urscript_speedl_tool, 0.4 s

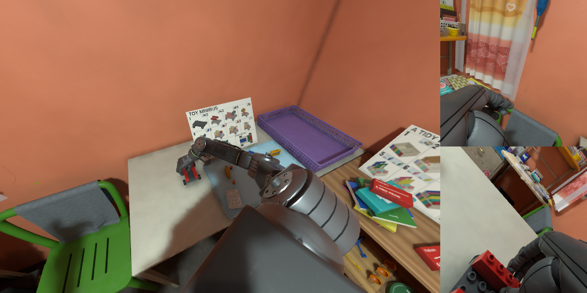R -184 627 460, -15 99 6, -90 -12 -42, 9, tips 11 27 104, 18 49 105, 4 49 104, -9 36 48, -19 35 43. L -509 228 -102, 20 59 78, 97 1 -25, 81, tips 13 10 103, 18 -89 104, 3 -89 105, -11 -90 102, -24 -88 86. Base. Head -50 44. Camera 1428, 0 69 73, 100 0 0

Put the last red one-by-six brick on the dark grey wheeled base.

speedl(in_tool([0.002, -0.002, 0.012, -0.04, 0.00, -0.01]), a=5) # right
rq_move(255) # right
set_thumb([0.000, 0.000, 0.000]) # right
set_index([0.000, 0.000, 0.000]) # right
set_middle([0.000, 0.000, 0.000]) # right
set_ring([0.000, 0.000, 0.000]) # right
set_little([0.000, 0.000, 0.000]) # right
speedl(in_tool([0.000, 0.001, -0.001, 0.00, 0.00, 0.00]), a=5) # left
rq_move(0) # left
set_thumb([0.000, 0.000, 0.000]) # left
set_index([0.000, 0.000, 0.000]) # left
set_middle([0.000, 0.000, 0.000]) # left
set_ring([0.000, 0.000, 0.000]) # left
set_little([0.000, 0.000, 0.000]) # left
set_base([0.000, 0.000, 0.000])
set_head([0.00, 0.00])
